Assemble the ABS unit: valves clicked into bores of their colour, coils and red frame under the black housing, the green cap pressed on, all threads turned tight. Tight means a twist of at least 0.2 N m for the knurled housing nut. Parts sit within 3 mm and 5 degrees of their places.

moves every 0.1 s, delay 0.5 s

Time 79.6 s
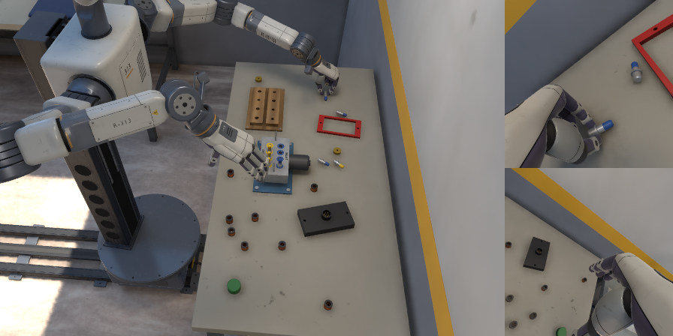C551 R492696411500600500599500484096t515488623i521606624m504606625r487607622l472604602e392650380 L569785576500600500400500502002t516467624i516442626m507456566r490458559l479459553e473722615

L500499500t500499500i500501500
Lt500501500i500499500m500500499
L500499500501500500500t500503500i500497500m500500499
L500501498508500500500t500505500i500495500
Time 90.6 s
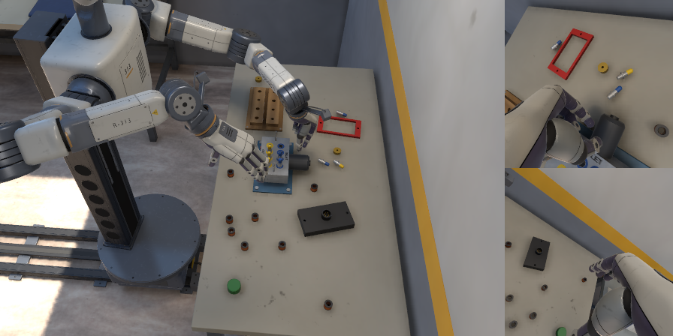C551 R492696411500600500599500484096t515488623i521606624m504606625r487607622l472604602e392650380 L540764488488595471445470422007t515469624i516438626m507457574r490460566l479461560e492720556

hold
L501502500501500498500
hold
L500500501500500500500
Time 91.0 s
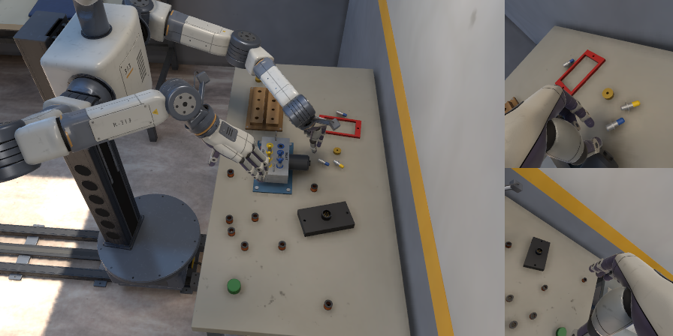C551 R492696411500600500599500484096t515488623i521606624m504606625r487607622l472604602e392650380 L552769491508599486450492414007t515469624i516438626m507457574r490460566l479461560e492717548

L500500500
Lt500502500i499498500
L502506499498500497500
L507514500496500493500t500501500i500498500
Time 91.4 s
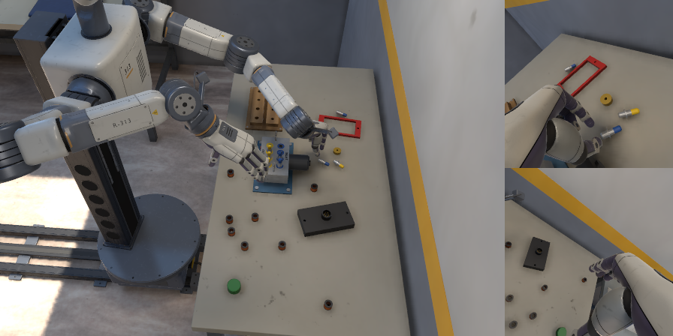C551 R492696411500600500599500484096t515488623i521606624m504606625r487607622l472604602e392650380 L554772491515598492452500412007t515469624i516438626m507457574r490460566l479461560e491718543

L510521500494500490500i500499500
L511522500494500488500
L509521500495500490500
L507517500496500493500
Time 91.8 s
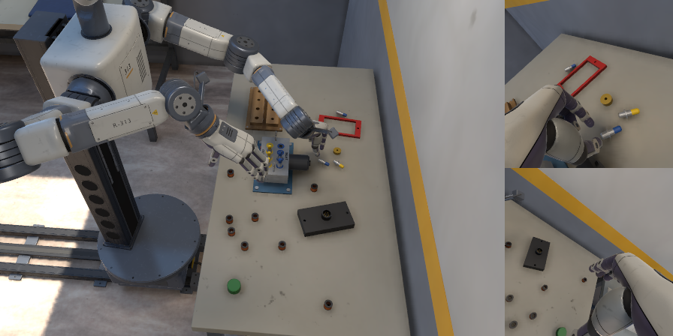C551 R492696411500600500599500484096t515488623i521606624m504606625r487607622l472604602e391650380 L554772491515598491452500412008t515470624i515437626m507457574r490460566l479461560e491719543

L503513499
L501511500
L500508500e499500498
hold
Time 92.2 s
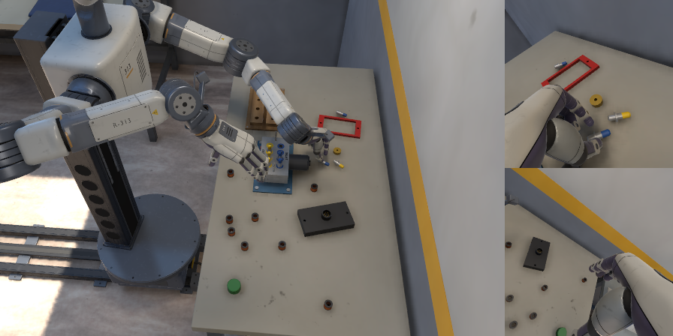C551 R492696411500600500599500484096t515488623i521606624m504606625r487607622l472604602e391650380 L559780491529594484452500412009t515471624i515436626m507457574r490460566l479461560e490723546

L500502500
hold
Lt500501500
Lt500495500i501505500
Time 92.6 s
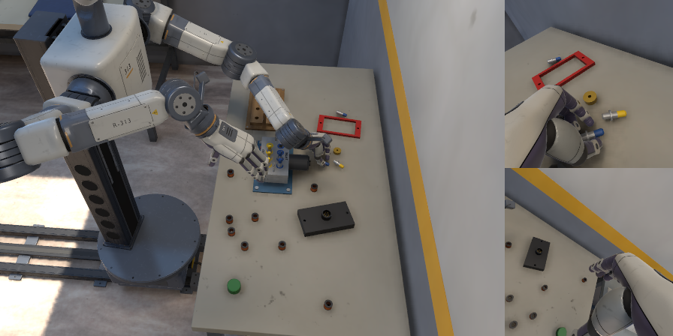C551 R492696411500600500599500484096t515488623i521606624m504606625r487607622l472604602e391650380 L560785491533593482452500412009t515471624i515436626m507457574r490460566l479461560e489727546

hold
L501501500501499501500i501506500
Lt499495500i500505500
L501502501500500500500t499495500i500505500
Lt499499500i500503500
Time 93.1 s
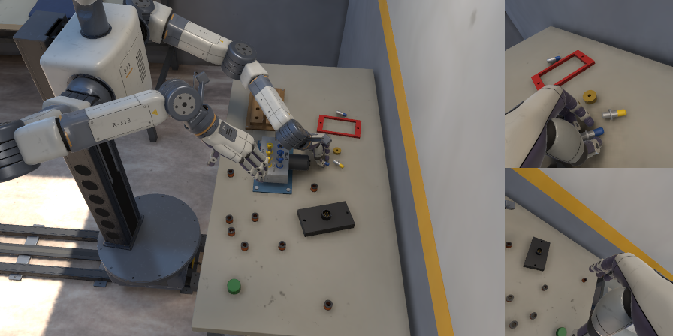C551 R491696411500600500599500484096t515488623i521606624m504606625r487607622l472604602e392650380 L560785491533593482452500412009t515470624i515436626m507457574r490460566l479461560e489726546

L500502501t500495498i501505498l500500499
Lt500491496i501509496m500500497r500500497l500500498
Lt501488495i502511495l501500497
Lm500500497r500500497
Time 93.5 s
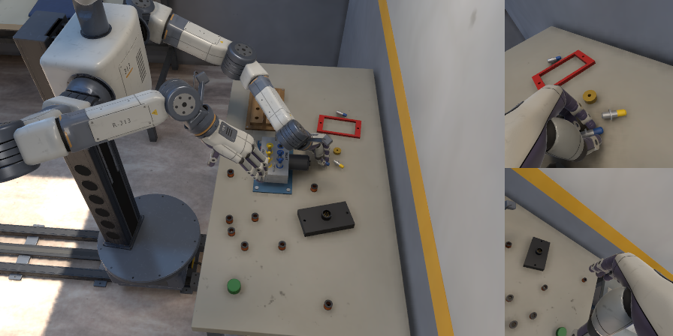C551 R491696411500600500599500484096t515488623i521606624m504606625r487607622l472604602e392650380 L560785491532593483453500412001t516466625i516442626m507457574r490460566l479461560e489726545

L500500500t500489497m500500497r500500497l501499497
L500496501t500492498i501508498m500500497r500500497
L500493505500501499500t499495499i500505499m500500497r500500497l500500498
L501492514500505499500t500495499i500504499m500500497r500499498l500500498
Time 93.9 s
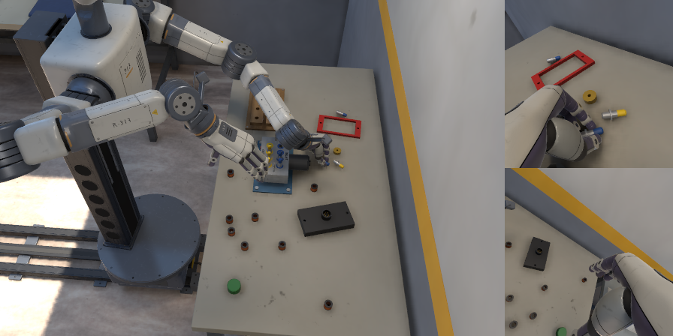C551 R492696411500600500599500484096t515488623i521606624m504606625r487607622l472604602e392650380 L560786491532593482452500412000t516465624i516444625m507457573r490460564l478461558e489726546

L500493526500509500500i501505498l500499499
L500494541500514500500
L499494552500518500500r499499500e502493575
L499493558500520500500t501494498i501506498e496489579
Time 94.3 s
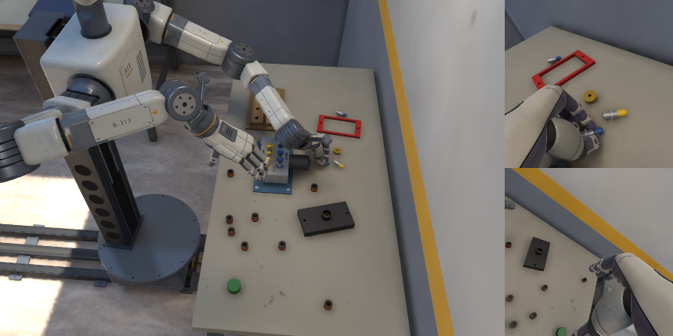C551 R492696411500600500599500484096t515488623i521606624m504606625r487607622l472604602e392650380 L560785491532593482452500412000t515464624i516444625m507456569r490460561l479460555e489726546

L499492558499520501500t501492498i501507498m500499499r500499499e489487576
L500492558499520501500t501494498i501506498r500499499l500500499e483486572
L500493558500520500500t501495499i501505499e478485567
L500493558500521500500m500500501e474484562
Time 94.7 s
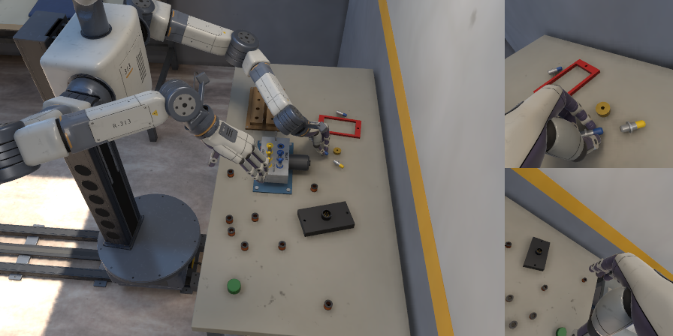C551 R492696411500600500599500484096t515488623i521606624m504606625r487607622l472604602e391650380 L560782503530593478440500420000t515465624i516443625m507456567r490459559l479459554e491726561

L500493558500521500500l500500501e471484556
L500493558500520500500r500500501e469482551
L499493557500520500500e469482544
L499493557500520500500e470481538
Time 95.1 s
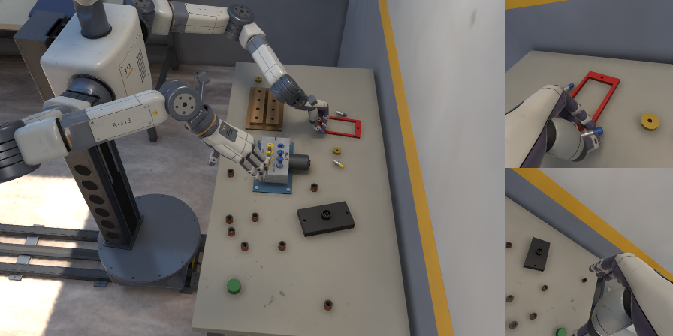C551 R492696411500600500599500484096t515488623i521606624m504606625r487607622l472604602e391650380 L559779525522593470420500439000t515464624i516443625m507455566r490458559l478459553e487721592

L500498553499520500500
L501511537499519500500t501493498i501507498r500500499
L501521521500516500500t501495498i500506498m500500499l501500499
L501523508500511500500t501493498i501507498
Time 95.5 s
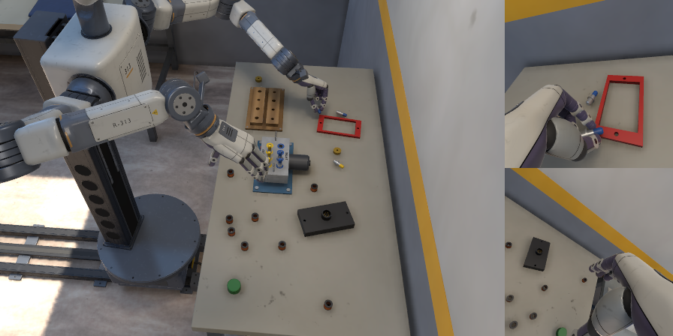C551 R492696411500600500599500484096t515488623i521606624m504606625r487607622l472604602e391650380 L559777548513593465407500464000t515465624i516443626m507456567r490458559l478459554e476715614

L501517502t501492498i501508497r500500499
L500512500500502500500m500500498r500499498l500500499
L499509500t501495498i501505498m500500499r500500499
hold
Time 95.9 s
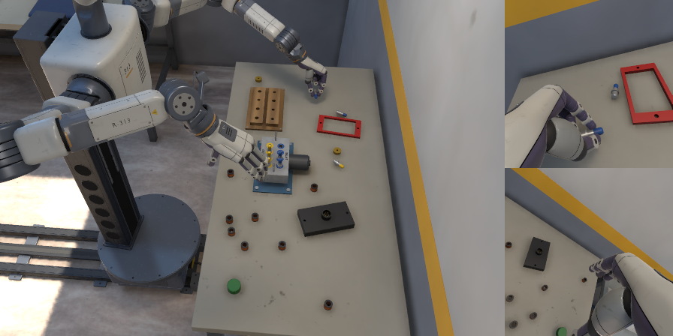C551 R491696411500600500599500484096t515488623i521606624m504606625r487607622l472604602e391650380 L558778566504593462401500490000t515465624i516443626m507456567r490458559l478459554e466709626

Lm500500501r500501501l500500501
hold
hold
Lt500497499i500503499
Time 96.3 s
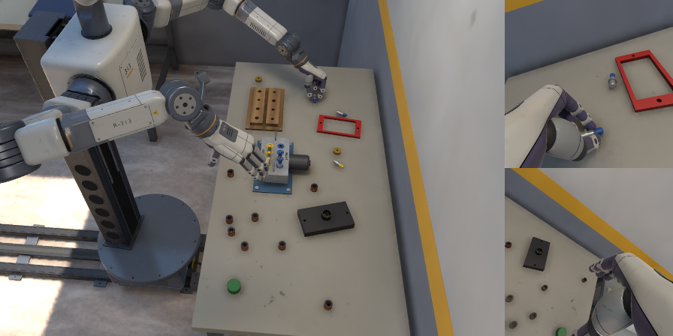C551 R492696411500600500599500484096t515488623i521606624m504606625r487607622l472604602e391650380 L558785567501593462400500497000t515465625i516444625m507455565r490458558l479459553e466711625

L500499499t500499500i500501500
Lt500502500i500499500l500500499
L500499499502500500500t500504500i500497500
L500500499508501500500t500507500i499492500l500500501
